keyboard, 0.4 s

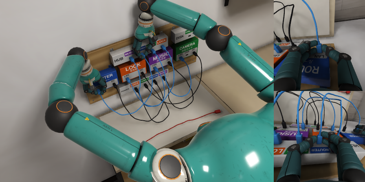R -38 629 845, -14 99 -4, -82 -14 -56, 9, tips 0 -13 144, 12 12 146, -12 14 146. L -258 741 742, 10 98 15, -96 14 -24, 9, tips 0 13 144, 12 -12 146, -12 -13 147. Base. Camera 980, -8 71 70, 99 11 0

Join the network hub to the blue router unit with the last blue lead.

R> d21 r19 s26 e1 z15 thumb 0 -6 1 index 0 5 2 middle 0 5 1 L> d12 r19 s32 q1 z15 thumb 0 7 2 index 0 -6 1 middle 0 -6 1
